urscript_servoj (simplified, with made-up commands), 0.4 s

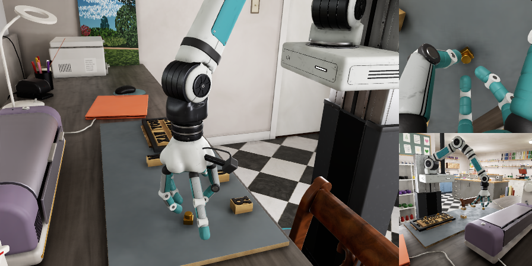R joints -33 53 93 0 35 46, 534 312 60, -1 0 -100, 98 -22 0, 30, tips 0 -23 147, 112 -36 130, 13 18 147, -14 19 147, -109 -35 133. Torso joints 762. Base. Camera 622 858 436, -18 -91 -37, -98 19 1
servoj([-0.5796, 0.9163, 1.6184, 0.0039, 0.6098, 0.8000])
rq_move(207)
set_thumb([0.000, -0.023, 0.147])
set_index([0.112, -0.036, 0.130])
set_middle([0.013, 0.018, 0.147])
set_ring([-0.014, 0.019, 0.147])
set_little([-0.109, -0.035, 0.133])
set_torso([0.762])
set_base([0.000, 0.000, 0.0000])

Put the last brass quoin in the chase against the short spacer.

servoj([-0.5826, 0.9190, 1.6126, 0.0092, 0.6080, 0.7977])
set_index([0.113, -0.036, 0.129])
set_little([-0.113, -0.036, 0.129])
